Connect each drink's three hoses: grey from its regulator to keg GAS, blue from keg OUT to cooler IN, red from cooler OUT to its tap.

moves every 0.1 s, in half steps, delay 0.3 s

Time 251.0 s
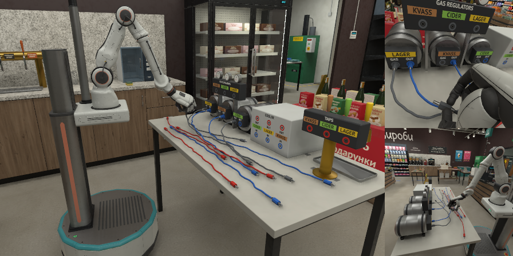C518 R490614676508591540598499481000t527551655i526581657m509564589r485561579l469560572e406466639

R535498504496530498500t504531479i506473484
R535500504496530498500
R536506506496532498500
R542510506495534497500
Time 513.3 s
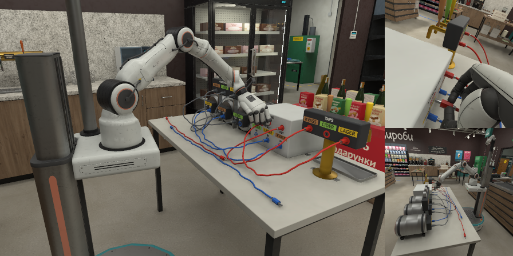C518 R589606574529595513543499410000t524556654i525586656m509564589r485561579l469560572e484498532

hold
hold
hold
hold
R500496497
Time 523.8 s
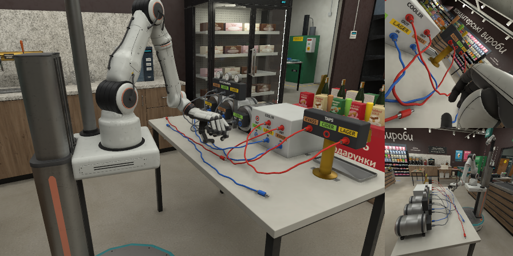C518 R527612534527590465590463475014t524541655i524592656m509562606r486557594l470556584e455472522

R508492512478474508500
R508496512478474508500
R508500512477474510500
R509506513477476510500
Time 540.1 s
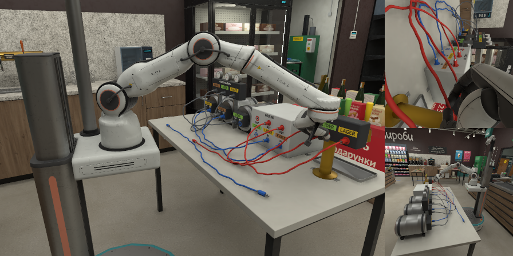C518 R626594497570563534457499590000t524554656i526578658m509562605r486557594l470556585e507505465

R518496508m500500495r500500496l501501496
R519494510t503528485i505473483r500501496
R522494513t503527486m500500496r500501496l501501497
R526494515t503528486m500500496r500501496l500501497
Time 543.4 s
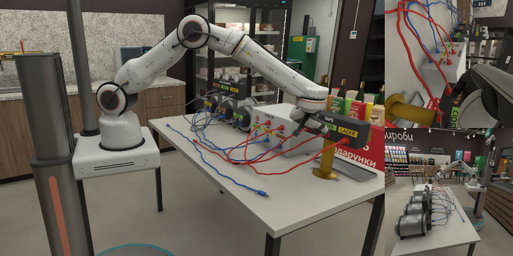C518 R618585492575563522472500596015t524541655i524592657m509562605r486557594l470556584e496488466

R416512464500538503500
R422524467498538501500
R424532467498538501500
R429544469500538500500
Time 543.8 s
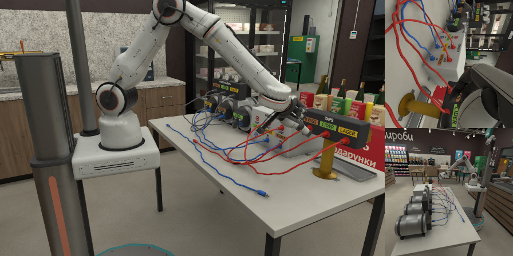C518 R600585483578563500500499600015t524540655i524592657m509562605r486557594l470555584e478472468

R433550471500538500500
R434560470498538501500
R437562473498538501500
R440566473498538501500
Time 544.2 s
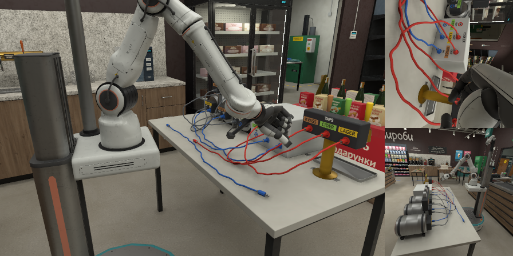C518 R584594475575563478529499596015t524541655i524592657m509562605r486557594l470555584e470467471

R441568471498540501500
R447576475499538498500
R456580480499534498500
R475574487497524500500
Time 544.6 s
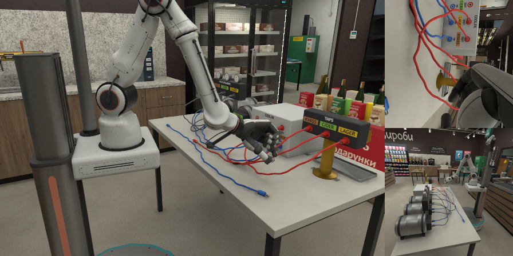C518 R570608467565564458555499584015t524541655i524592657m509562605r486557594l470555584e473469472

R493558495497512500500
R501530502
hold
R501498502500500500500
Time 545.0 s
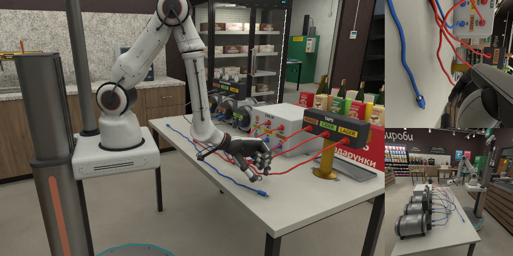C518 R564624463556563447569500572015t524541655i524592657m509562605r486557594l470555584e487478474

hold
hold
hold
hold
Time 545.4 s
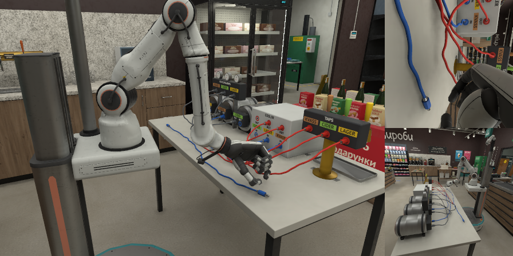C518 R564625464556563446569500572015t524541655i524592657m509562605r486557594l470555584e488479474

hold
R499500498
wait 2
R500498500
hold
R497508500t500499499i500502499
R496528501
R497546500501502502500
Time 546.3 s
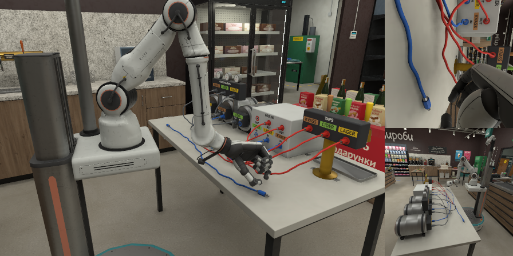C518 R564625464556563446569500572015t524541655i524592657m509562605r486557594l470555584e488479474

R497554500
R496550501
R496536501
R498520501
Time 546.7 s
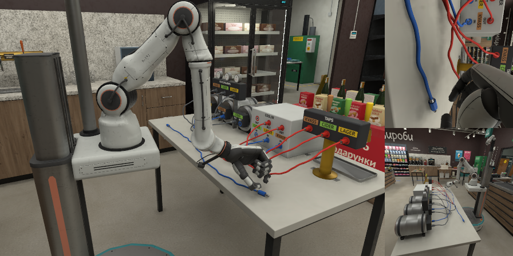C518 R564633464555564446570500571017t524540654i524594656m509562605r486557594l470555584e496486474

hold
Rt501500501
Rt501503501i500498501
Rt501505501i500496501
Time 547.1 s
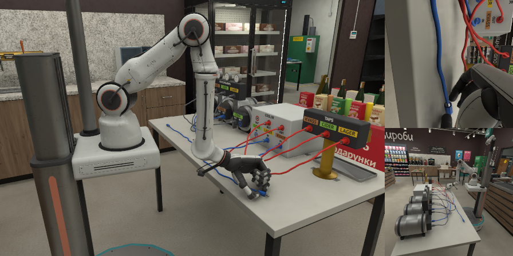C518 R564639464555564446570500571017t523539654i524594656m509562605r486557594l470555584e500491473

Ri500495500
Ri501495500
Rt501502500i501494500
hold
Rt501502500i501495500
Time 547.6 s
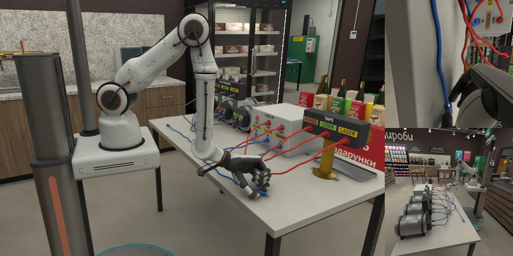C518 R564639464555564446570500572011t523543655i524590657m509562605r486557594l470555584e500491473

Rt501503500i501494500
hold
Rt500504500i500494500
Rt500504500i500494500
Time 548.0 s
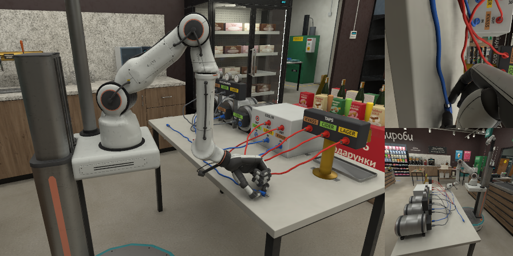C518 R564639464555564446570500572008t524545655i525587657m509562605r486557594l470555584e500491473

Rt501504498i501495497
Rt502515492i503485491m500500497r500501497l500501497
Rt504525486i506475483m500499495r500500496l501500496
Rt504527484i506473482r500500496l501501496
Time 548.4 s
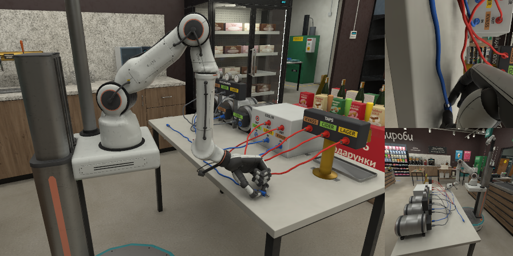C518 R564639464555564446570500572003t524548655i525582658m509562605r486557594l470555584e500491473

Rt504528485i506472482m500500495r500500496l501501496
Rm500500496r500500496
Rm500500496r500500496l500501497
R496504498t504528484m500500496r499501496l500501497
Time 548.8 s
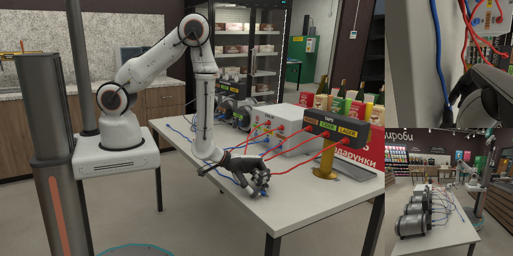C518 R564639464555564446570500572001t524549654i526582656m509562600r486557589l470556580e500491473

R496500498m500500496r499501496l500501497
R496480498500498500500m500500496r500501496l500501497
R496452501498494501500m500501496r500501497l500501497
R495428522498490501500t504526486i505474483r500502497
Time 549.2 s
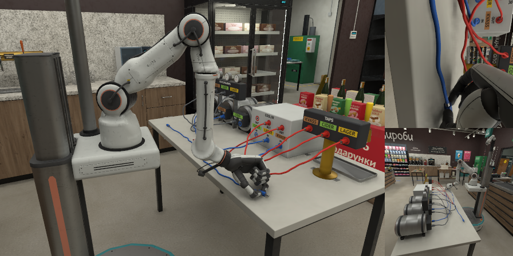C518 R564639464555564446570500572001t524550654i526582657m509562594r486557584l470558576e500491473

R494418545496484501500t503523488i504476486m500501497l500501498
R494422566494480500500m500502498r499502498
R491432576494478500500i504477485r499502499
R491438582494478502500t504526486i504474483m500501500
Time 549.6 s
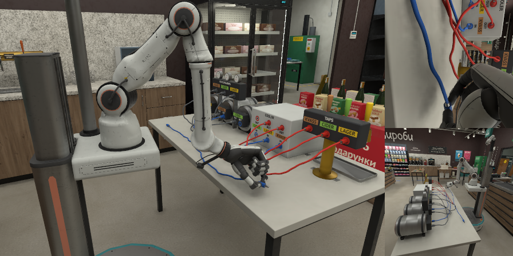C518 R563626469559563450564502577001t524550654i527581657m509563590r486559580l469559573e488479475

R491438584494476502500t505529484i505472480
R492438583496476501500
R491438584496476501500
R492442586496474501500
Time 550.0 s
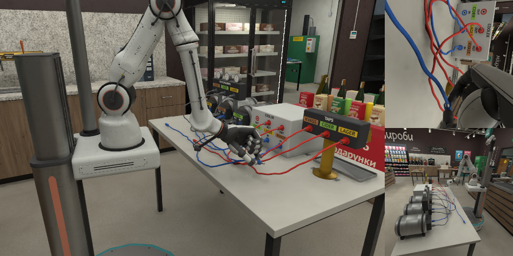C518 R562612487566561457550506586002t523549654i526581657m509564589r485561579l469560572e473468483

R495446589496474501500
R499454593496474501500
R500464595496472501500
R501476597496472501500
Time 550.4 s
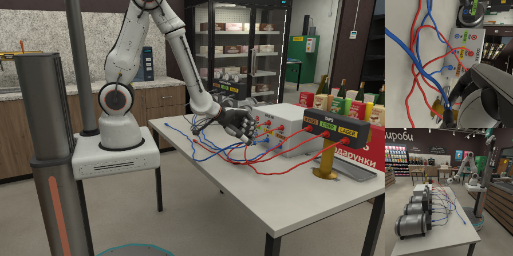C518 R561599506573560467533511594002t523549655i526581657m509564589r485561579l469560572e458462486

R504486600496472501500
R505500601496472501500
R507510600496472501500
R509520600494472502500
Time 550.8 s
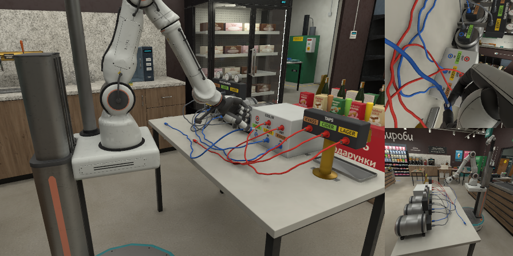C518 R562594528578559479514516598002t523549655i526581657m509564589r485561579l469560572e455461489

R511528599496472501500
R511538596496472501500
R511544593496474501500
R513546592497474503500
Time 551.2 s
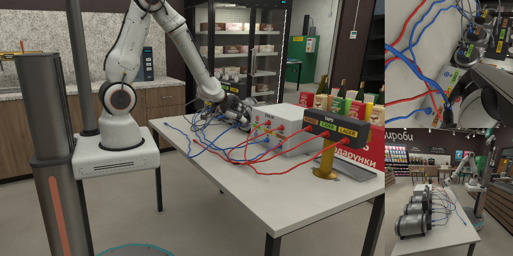C518 R564596548580559490497521598002t523549655i526581657m509564589r485561579l469560572e460463495

R512548590498474501500
R512548587498476501500
R512548587496476501500
R518546585496476501500
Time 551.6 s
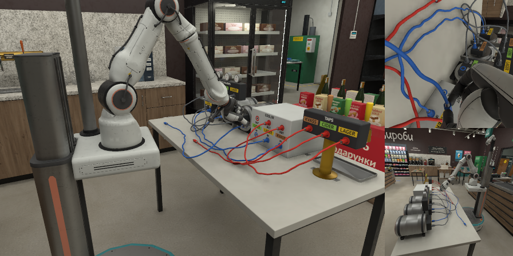C518 R567607571581559504477526594002t523549655i526581657m509564589r485561579l469560572e473473507

R521544580498478501500
R528534555498484501500
R532520531500490500500
R523508512
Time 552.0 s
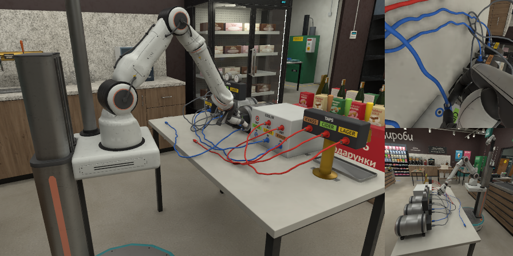C518 R570616589579560513463530588002t523549655i526581657m509564589r485561579l469560572e480481515

hold
Rt506527485i506473482
Rt505523488i505477485m500500498r500502498l500501499
Rt504519491i504480488m500501496r500501497l500501498
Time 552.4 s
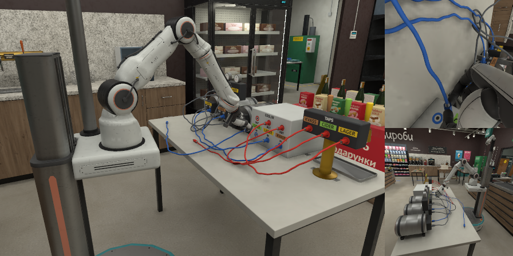C518 R575620596578560517458530586002t523549655i526581657m509564589r485561579l469560572e486489520

Rt503515493i503484491m500501497r500502497
R499498496t502513494i502486492m499500500r500501499
Rm500499502r500500501l501499501
hold
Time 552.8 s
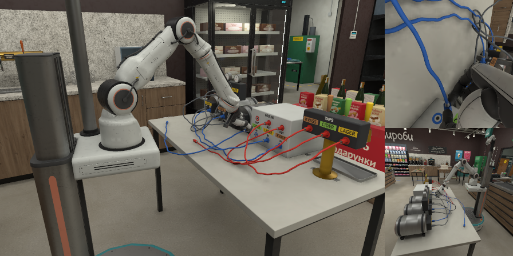C518 R575621595578560518458530586002t525549655i526581657m509565586r486562577l468561570e486489520

hold
hold
R510518497498496504500
R523538496497494508500
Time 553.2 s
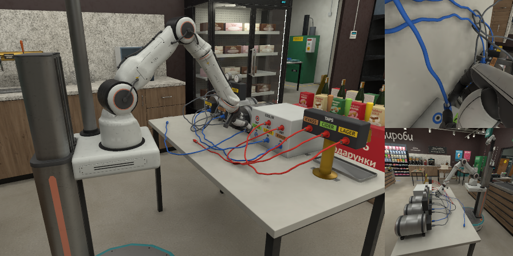C518 R575621595578560518458530586002t525549655i526581657m509564587r486562578l468560571e486489520

R533540498498494507500t502515493i503485491m500500501r499500501l501500501
R534526503498496504500t503518491i504482489
R520510501t503521489i504480487
Rt504524488i505477485
